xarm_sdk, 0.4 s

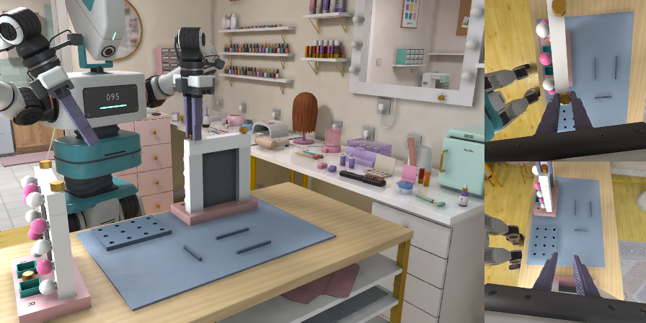R 503 -302 306, 16 40 -90, 93 -36 0, 33. L 510 12 264, 0 0 -100, 98 -19 0, 23. Base. Camera 1338 -791 503, -61 75 -27, 78 63 1
right.set_servo_cartesian([503.2, -301.7, 306.3, 180.0, -25.6, 69.0])
right.set_gripper_position(222)
left.set_servo_cartesian([509.7, 11.5, 263.5, -179.9, 0.0, 78.9])
left.set_gripper_position(155)
base.move(0.0, 0.0, 0.0)

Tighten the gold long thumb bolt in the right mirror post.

right.set_servo_cartesian([503.3, -301.2, 306.8, 179.8, -25.6, 69.0])
left.set_servo_cartesian([510.3, 12.8, 263.5, -179.9, 0.1, 30.8])
left.set_gripper_position(2)
base.move(0.2, 0.0, 0.0)
